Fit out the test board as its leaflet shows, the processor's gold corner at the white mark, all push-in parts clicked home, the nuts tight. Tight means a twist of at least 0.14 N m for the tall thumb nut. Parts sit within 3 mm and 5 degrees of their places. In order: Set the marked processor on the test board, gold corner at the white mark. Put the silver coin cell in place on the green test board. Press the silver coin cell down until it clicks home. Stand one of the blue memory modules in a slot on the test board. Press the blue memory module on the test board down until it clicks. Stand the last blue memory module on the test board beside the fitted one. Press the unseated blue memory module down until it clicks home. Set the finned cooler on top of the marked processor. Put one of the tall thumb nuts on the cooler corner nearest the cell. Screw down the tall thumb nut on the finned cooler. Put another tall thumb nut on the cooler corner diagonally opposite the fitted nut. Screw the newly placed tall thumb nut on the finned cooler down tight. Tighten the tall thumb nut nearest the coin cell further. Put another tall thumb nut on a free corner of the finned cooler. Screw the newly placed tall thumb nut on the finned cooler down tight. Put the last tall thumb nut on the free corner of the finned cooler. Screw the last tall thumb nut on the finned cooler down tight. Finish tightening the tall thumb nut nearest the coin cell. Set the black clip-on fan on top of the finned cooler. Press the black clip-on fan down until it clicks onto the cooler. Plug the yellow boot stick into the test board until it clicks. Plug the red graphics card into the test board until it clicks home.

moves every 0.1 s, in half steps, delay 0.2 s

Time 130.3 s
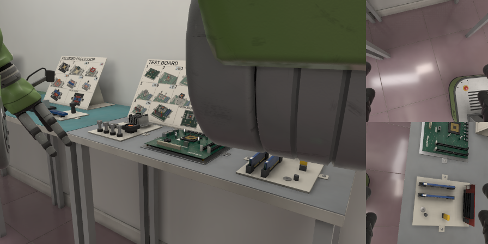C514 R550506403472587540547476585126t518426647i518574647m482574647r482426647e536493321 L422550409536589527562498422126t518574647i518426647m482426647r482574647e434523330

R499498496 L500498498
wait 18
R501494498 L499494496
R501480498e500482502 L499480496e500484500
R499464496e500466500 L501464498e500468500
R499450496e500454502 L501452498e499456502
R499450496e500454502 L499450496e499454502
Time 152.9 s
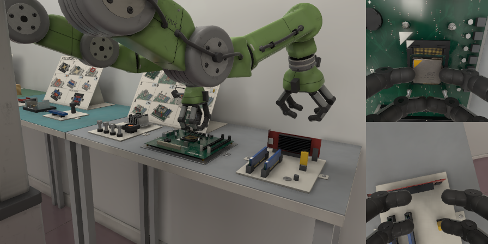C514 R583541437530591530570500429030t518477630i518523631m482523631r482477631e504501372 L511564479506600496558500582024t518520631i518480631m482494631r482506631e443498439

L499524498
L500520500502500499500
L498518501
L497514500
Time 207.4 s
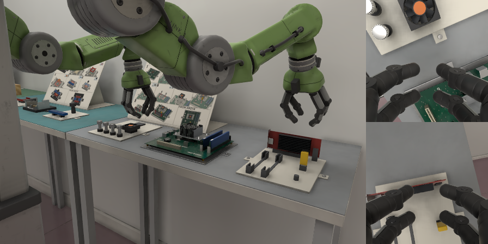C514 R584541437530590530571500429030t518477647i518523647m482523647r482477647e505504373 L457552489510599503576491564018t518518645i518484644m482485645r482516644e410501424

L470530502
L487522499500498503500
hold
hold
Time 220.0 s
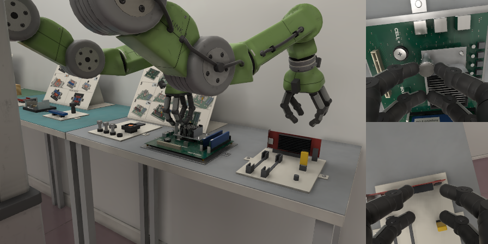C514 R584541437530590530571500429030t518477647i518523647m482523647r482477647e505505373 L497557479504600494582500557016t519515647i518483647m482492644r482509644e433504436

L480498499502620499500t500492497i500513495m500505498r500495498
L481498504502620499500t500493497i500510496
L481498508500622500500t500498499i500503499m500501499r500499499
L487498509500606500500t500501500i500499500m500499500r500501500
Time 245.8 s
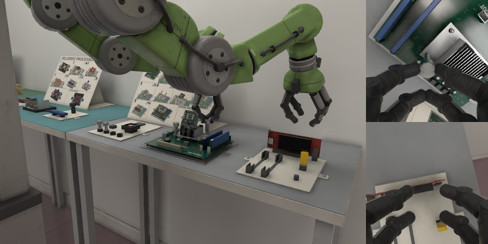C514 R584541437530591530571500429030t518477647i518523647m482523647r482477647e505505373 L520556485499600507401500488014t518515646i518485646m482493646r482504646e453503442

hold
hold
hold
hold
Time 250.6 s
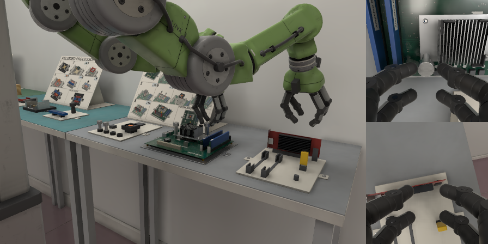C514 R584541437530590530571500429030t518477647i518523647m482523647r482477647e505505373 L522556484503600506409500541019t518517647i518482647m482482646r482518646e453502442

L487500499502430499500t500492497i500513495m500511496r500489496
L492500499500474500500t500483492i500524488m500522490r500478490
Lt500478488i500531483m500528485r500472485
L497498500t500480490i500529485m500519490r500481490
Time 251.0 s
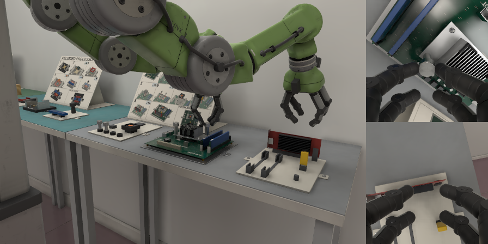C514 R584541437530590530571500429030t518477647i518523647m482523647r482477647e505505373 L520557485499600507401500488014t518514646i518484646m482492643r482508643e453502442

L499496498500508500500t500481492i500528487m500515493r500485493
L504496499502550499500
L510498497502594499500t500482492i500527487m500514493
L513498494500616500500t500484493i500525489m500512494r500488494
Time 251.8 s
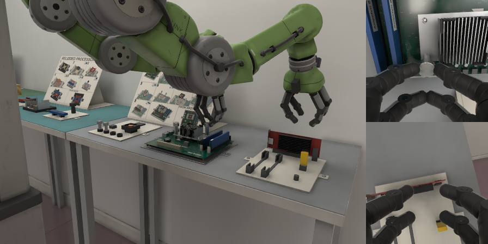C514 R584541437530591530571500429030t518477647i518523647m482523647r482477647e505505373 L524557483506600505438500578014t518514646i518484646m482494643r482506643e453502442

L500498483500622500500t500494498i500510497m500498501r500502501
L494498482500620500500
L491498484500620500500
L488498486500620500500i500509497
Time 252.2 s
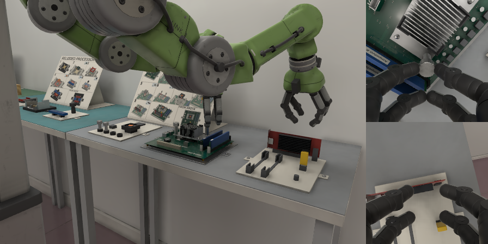C514 R584541437530590530571500429030t518477647i518523647m482523647r482477647e505505373 L525557479507600499522500597015t518515647i518484647m482492644r482508644e453501442

L484498487500620500500t501494498i500508497m500498500r500501500
L483498490500620500500t501495498i500507498m500498501r500502501
L481498494500620500500m500497501r500503501
L479498498500622500500t500495498
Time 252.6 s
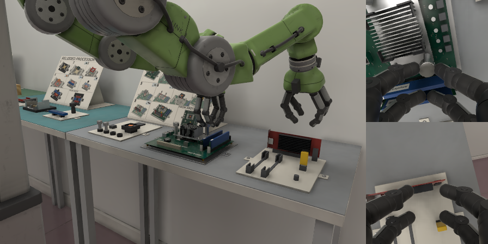C514 R584541437530590530571500429030t518477647i518523647m482523647r482477647e505505373 L523557476503600494590500544015t519515647i518484647m482491644r482509644e453499442

L480498502500622500500m500499500r500501500
L480498507502620499500t500494498i500509497m500502499r500499499e500494500
L481498508502620499500i500508497r500498499e500498500
L484498512500620500500t500498499i500502499m500501500r500499500
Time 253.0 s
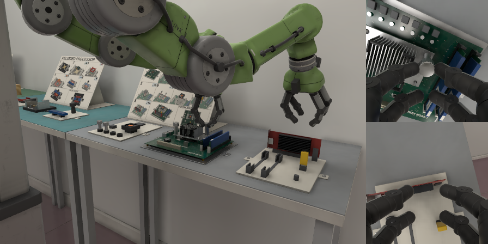C514 R584541437530590530571500429030t518477647i518523647m482523647r482477647e505505373 L519557476497600493590500457015t519515647i518484647m482489645r482510644e453498442

L488498514500604500500t500501500i500499500m500498501r500501501
L495498503500522500500i500498500m500497501r500503501
L504496492500432500500t500502500i500498500m500496501r500504501
L509494489500388500500t500502500i500497500m500496500r500504500
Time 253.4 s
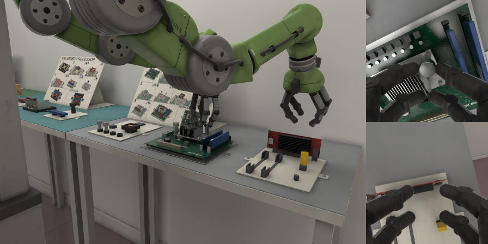C514 R584541437530591530571500429030t518477647i518523647m482523647r482477647e505504373 L517557478494600496551499414018t519517647i518483647m482489645r482510645e453497442

L510494490500380500500t500504499i500496500m500494500r500506500
L511498492500378500500i500497500m500494501r500506501
L515498497500380500500t500502500m500494502r500506502
L514498502500380500500m500496501
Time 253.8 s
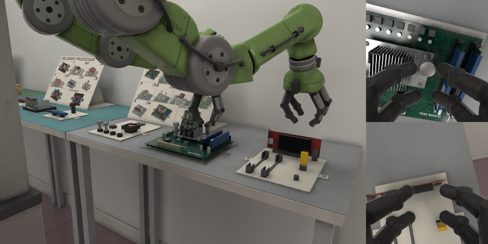C514 R584541437530590530571500429030t518477647i518523647m482523647r482477647e505504373 L520556476499600493598500482025t519520646i518479647m482484645r482516645e453499442

L513498505500380500500r500503501
L510498507500380500500
L510498510500378500500
L505498514500378500500
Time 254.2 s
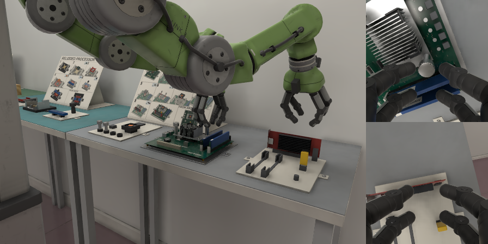C514 R584541437530590530571500429030t518477647i518523647m482523647r482477647e505504373 L523556477504600495576500565026t519521647i518479647m482480646r482520647e453500442

L502498516500380500500
L499498516502380499500
L496498515502380499500
L490498514499380498500
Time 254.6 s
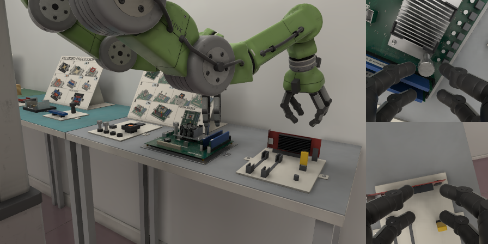C514 R584541437530590530571500429030t518477647i518523647m482523647r482477647e505504373 L525556481507600500496500600026t519521647i518479647m482480646r482521647e453501442

L488500514499380498500t500496500i500504500m500502501r500497500
L485500513500380500500t500494500i500506500m500504501r500495500
L484500509500380500500t500494500r500495500
L481502504500378500500t500498499i500503499m500502499r500498499
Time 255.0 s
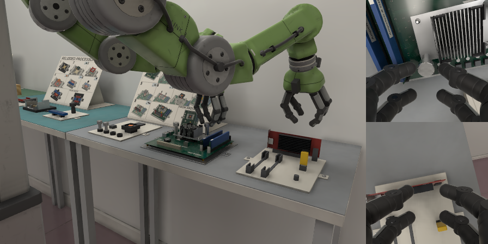C514 R584541437530590530571500429030t518477647i518523647m482523647r482477647e505504373 L523556484504600506420500560021t519518647i518481647m482481647r482519647e453502442

L481502501500388500500t500492496i500513494m500512495r500488495
L487500499500430500500t500484492i500524488m500523489r500478489
L493500500500474500500t500477488i500533482m500531483r500470483
Lt500474486i500537478m500527483r500473483
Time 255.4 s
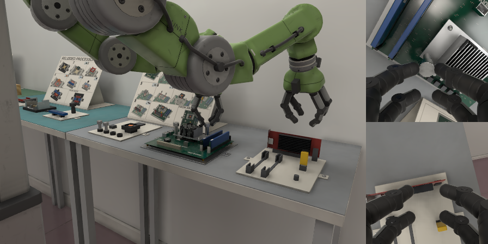C514 R584541437530590530571500429030t518477647i518523647m482523647r482477647e505504373 L520557485499600507401500490014t519515646i518484646m482492643r482507643e453502442

Lt500475487i500536479m500524485r500476485
L497498500500508500500i500535480r500476486
L504498499500550500500t500476488i500535481m500523487r500478487
L510498497500594500500t500477489i500534482m500522488r500479488
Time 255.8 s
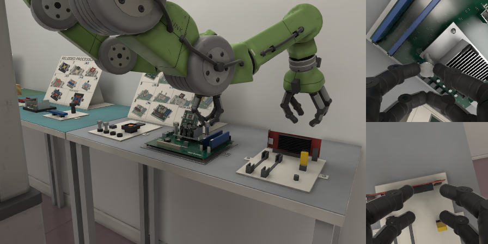C514 R584541437530590530571500429030t518477647i518523647m482523647r482477647e505504373 L520557485499600507401500490013t519514645i518485645m482495642r482505641e453502442

L513498494500616500500t500478489i500532483m500521488r500480488
L511498492500620500500t500479490i500531484m500519489r500481490
L509498489500620500500t500481491i500529486m500517491r500483491
L507498485500620500500t500482492i500527487m500515492r500485492
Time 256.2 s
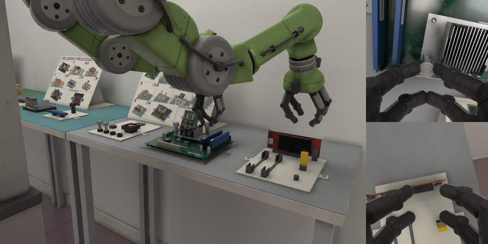C514 R584541437530591530571500429030t518477647i518523647m482523647r482477647e505504373 L523557484504600506422500563013t519514645i518485646m482495642r482505642e453502442

L503498483500620500500t499484493i500526488m500514493r500486493
L500498483500622500500i500524489m500513493r500487494
L496498483500622500500t500485493i500523490m500512494r500488494
L491498484500622500500t500486494i500522491m500511495r500489495
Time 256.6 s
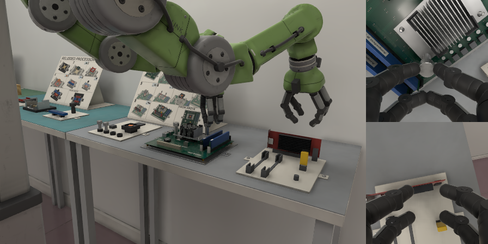C514 R584541437530590530571500429030t518477647i518523647m482523647r482477647e505504373 L525557480507600500500500600013t518514646i518484646m482495643r482505642e453501442

L488498484500620500500i500521491m500510495r500490495
L485498486500620500500t500487495m500509496r500491496
L483498490500620500500i500519492m500508496
L481498494500620500500t500488495r500492496
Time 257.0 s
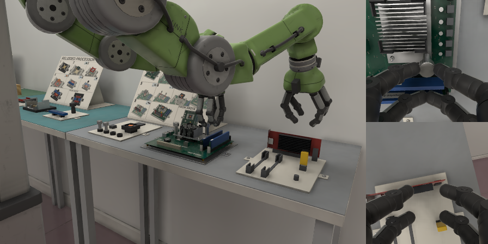C514 R584541437530591530571500429030t518477647i518523647m482523647r482477647e505504373 L523557477504600495578500562014t518514646i518485646m482494643r482506643e453500442

L479498498500622500500i500517493m500506497r500493497
L478498501500620500500t500489496i500516494m500505498r500495498e501496502
L481498504500620500500t500490496i500515495e502496503
R497498500 L481498508500620500500t500492497i500511496m500503498r500497498
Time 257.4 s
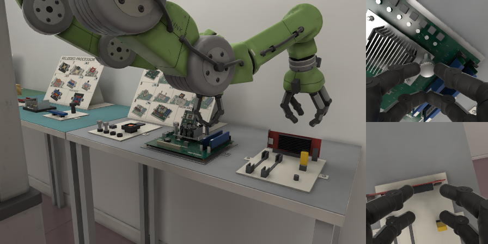C514 R584541437530590530571500429030t518477647i518523647m482523647r482477647e505505373 L520557476499600493598500478014t518515646i518485646m482494643r482506643e453499442

L484498512500620500500t500497499i500504499m500501499r500499499
L486498512500604500500t500501500i500500499m500499500r500501500
L495498503500522500500i500499500m500499500
L504496492500432500500t500501499i500498499m500498500r500502500
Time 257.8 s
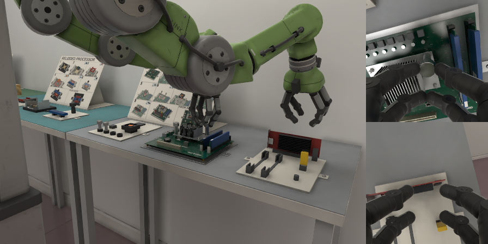C514 R584541437530590530571500429030t518477647i518523647m482523647r482477647e505504373 L517557478494600497548500413016t518516647i518484647m482493643r482507643e453497442

L509496489500388500500t500501499i500497500m500498500r500502500
L512494489500380500500t500503499i500496500m500496500r500504500
L513496494500380500500t500503500
L515496497500378500500i500499500m500494501r500506501
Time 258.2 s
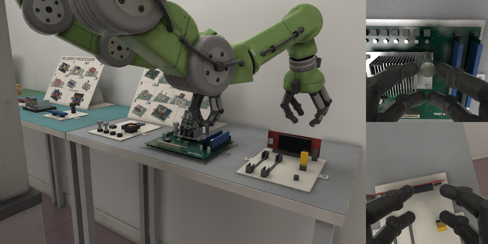C514 R584541437530591530571500429030t518477647i518523647m482523647r482477647e505504373 L519556476497600494592500460021t518518646i518481646m482490643r482509643e453498442

L513498501500378500500i500499500m500493502r500507502
L512498504499380498500m500493503r500508503
L511498509502380499500m500494502
L508500511500380500500r500504501
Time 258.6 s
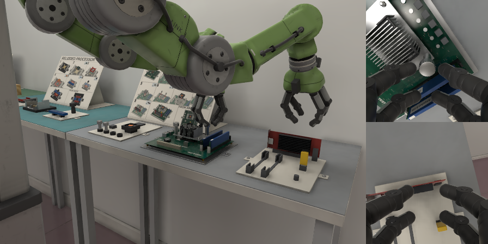C514 R584541437530590530571500429030t518477647i518523647m482523647r482477647e505504373 L523556477503600494588500547025t518520646i518479646m482483645r482516645e453500442

L506500513500380500500r500503501
L503498515500378500500
L499498516500380500500
L494498516500380500500
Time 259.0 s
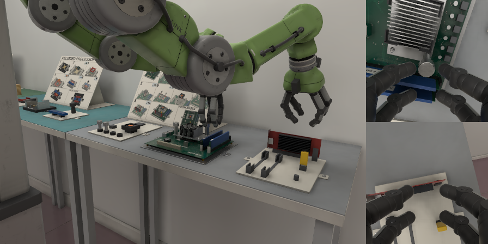C514 R584541437530590530571500429030t518477647i518523647m482523647r482477647e505504373 L525556480507600499518500598025t518520646i518479646m482480646r482520646e454501442

L492498516502380499500
L488498514500380500500t500498500i500502500m500502500r500498500
L485500510500380500500t500496500i500504500m500504500r500495500
L484500509500380500500
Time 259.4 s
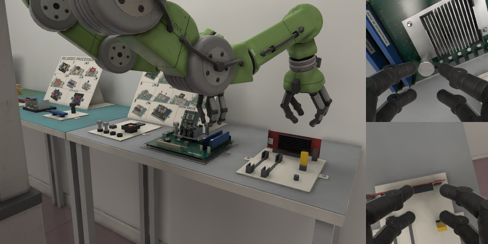C514 R584541437530590530571500429030t518477647i518523647m482523647r482477647e505504373 L524556483505600504435500576025t518520646i518479646m482480646r482521647e453502442

L481502504500380500500t500496500i500504500m500504500r500495500
L481502501500388500500t500497499i500505498m500505498r500494498
L486502500500430500500t500483493i500525489m500524489r500475488
L493500500502472499500t500470483i500542473m500540474r500460473
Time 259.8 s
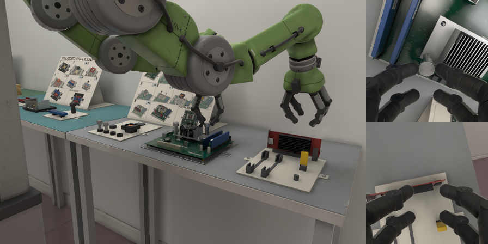C514 R584541437530590530571500429030t518477647i518523647m482523647r482477647e505504373 L520557485500600507400500500017t518516646i518483646m482485646r482515646e453502442

Lt500467479i500547466m500540470r500460469
Lt500470482i500543471m500531478r500469477
L498498501500510500500t500473485i500539476m500528482r500472482
L506496501500550500500t500475486i500537478m500526484r500474484
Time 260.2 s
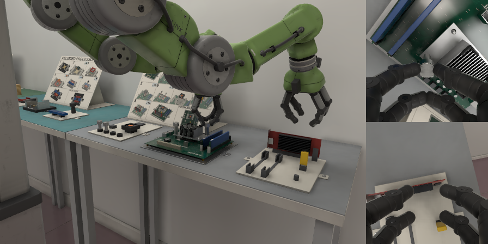C514 R584541437530590530571500429030t518477647i518523647m482523647r482477647e505504373 L520557484499600507401500487012t518513645i518485645m482495641r482504641e453503442

L510498500500594500500t500476487i500536479m500524485r500475485
L512498496500616500500t500477488i500535481m500523486r500476486
L511498492500620500500t500478489i500533482m500522487r500478487
L509498489500622500500m500521488
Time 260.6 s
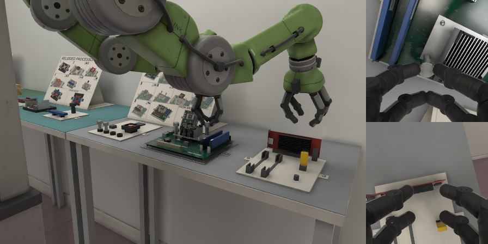C514 R584541437530591530571500429030t518477647i518523647m482523647r482477647e505504373 L522557484503600507410500543013t518514645i518485646m482495642r482505642e453502442

L507498485500622500500t500479490i500531484m500520489r500479488
L504498485500620500500t500480491r500480489
L500498483500620500500i500530485m500519490r500481489
L496496483500622500500t500481491i500529486m500518490r500482490
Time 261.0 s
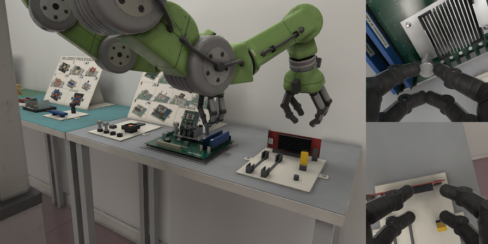C514 R584541437530590530571500429030t518477647i518523647m482523647r482477647e505504373 L525557481507600502478500597013t519514645i518485646m482494642r482505642e453501442

L493498483500622500500t500482492i500527487m500516492r500484491
L488498484500620500500t500484493i500525489m500514493r500486493
L485498486500620500500t500485494i500524490m500513494r500487494
L483498490500620500500t500486493i500522490m500512494r500488494
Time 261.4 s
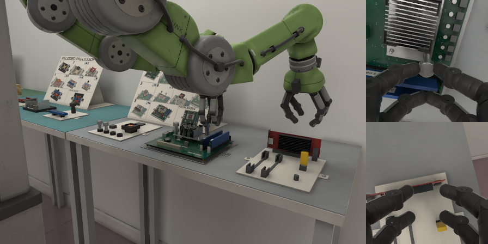C514 R584541437530591530571500429030t518477647i518523647m482523647r482477647e505504373 L524557478505600496562500578013t519514646i518485646m482494643r482505642e453500442

L481498494500620500500t500486494i500520491m500510495r500490495
L480498497500620500500t500488495i500518492m500508496r500492496e500496500
L478498501500622500500i500517493m500507497e501498502
L479498505500622500500t500489496r500493497
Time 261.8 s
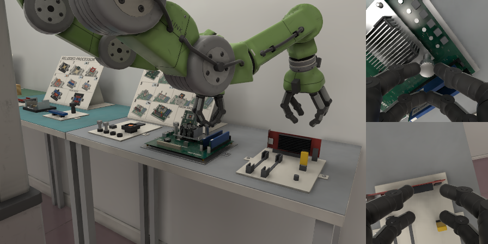C514 R584541437530590530571500429030t518477647i518523647m482523647r482477647e505505373 L521557476500600493600500501014t519515646i518485646m482494643r482505643e453499442

L481498508500620500500t500492497i500512496m500505498r500495498
L484498512500620500500t500497499i500504499m500502499r500498499
L488498511500604500500t500500499i500499500m500499500r500501500
L495498503500522500500t500501500i500499500
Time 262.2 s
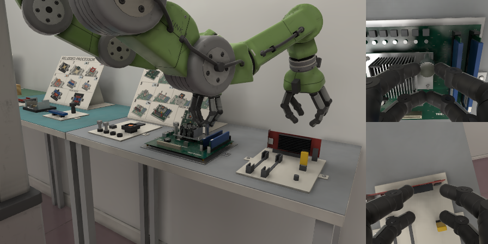C514 R584541437530590530571500429030t518477647i518523647m482523647r482477647e505504373 L517557477495600496563500423015t519515646i518484646m482493643r482506643e453498442

L504496492500432500500t500501500i500498500m500498500r500502500
L509494489500388500500t500502500i500497500m500498500r500502500
L512496489500380500500t500503500i500496500m500496500r500504500
L513496494500380500500m500495501r500505501
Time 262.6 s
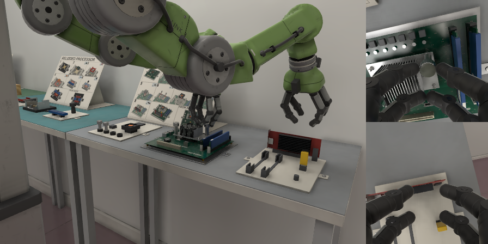C514 R584541437530591530571500429030t518477647i518523647m482523647r482477647e505504373 L518556477496600494581500441019t519518647i518482647m482491643r482508643e453498442

L514496495500380500500m500493502r500509502
L513498501500380500500m500492502r500509502
L513498505502380499500m500493502r500508502
L511498509502380499500
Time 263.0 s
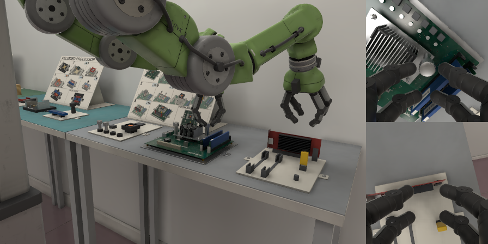C514 R584541437530590530571500429030t518477647i518523647m482523647r482477647e505504373 L522556476501600493597501526025t519520647i518479647m482484645r482515645e454500442

L507500510499378498500m500497501r500503501
L505498514499378498500
L503498515500380500500
L499498516500380500500
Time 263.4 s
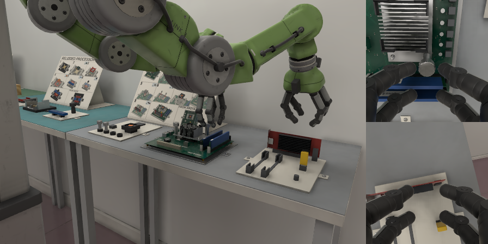C514 R584541437530590530571500429030t518477647i518523647m482523647r482477647e505504373 L524556479507600497540500592025t519520647i518479647m482480646r482520646e453501442

L494500516500378500500
L492498516500378500500
L489498513500380500500t500497500i500503500m500502500r500498500
L485500510500380500500t500495500i500505500m500504500r500496500
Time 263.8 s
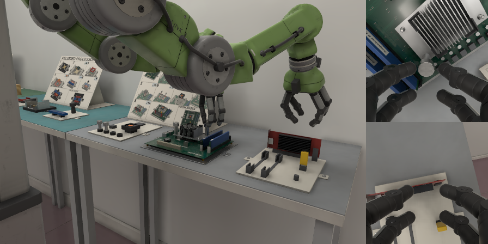C514 R584541437530590530571500429030t518477647i518523647m482523647r482477647e505504373 L524556482506600503453500588025t519520647i518479647m482480646r482520646e453502442

L481502508500380500500t500495500
L482502506500380500500t500496500i500504500m500504500r500496500
L482502503500388500500t500496499i500506498m500504499r500495499
L487500499500428500500t500486493i500522490m500520491r500480491
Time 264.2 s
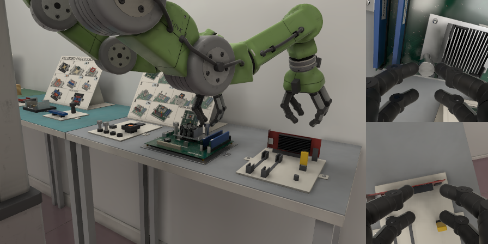C514 R584541437530590530571500429030t518477647i518523647m482523647r482477647e505504373 L521557485501600507402500520017t519516647i518482647m482483646r482517646e453502442

Lt500476487i500535480m500532482r500468482
hold
L497498500t500478489i500533483m500520489r500480489
L497498500502508499500t500480490i500530485m500517491r500483491
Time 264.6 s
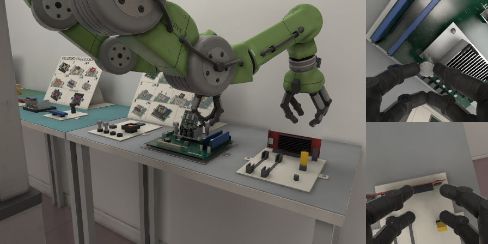C514 R584541437530591530571500429030t518477647i518523647m482523647r482477647e505504373 L520557485499600507401500488013t519514646i518485646m482495641r482505642e453502442

L504498499502550499500t500481491i500529486m500516492r500484492
L510498497500594500500t500482492i500527487m500514493r500485493
L513498494500616500500t500483493i500526488m500513494r500486494
L511498492500620500500i500525489r500487494
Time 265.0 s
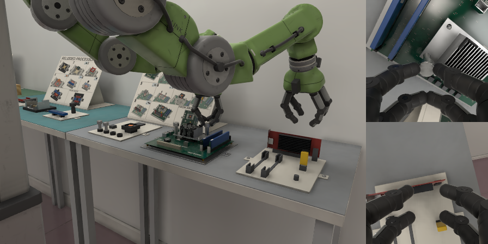C514 R584541437530590530571500429030t518477647i518523647m482523647r482477647e505504373 L521557485502600507403500523013t519514646i518484646m482495642r482505642e453502442

L509498489500620500500t500484493i500524489m500511494r500489494
L507498485500620500500t500487494i500521491m500509496r500492496
L503498483500622500500t500489496i500518493m500506498r500495498
L499498481500620500500t500491496i500516494m500504498r500497498
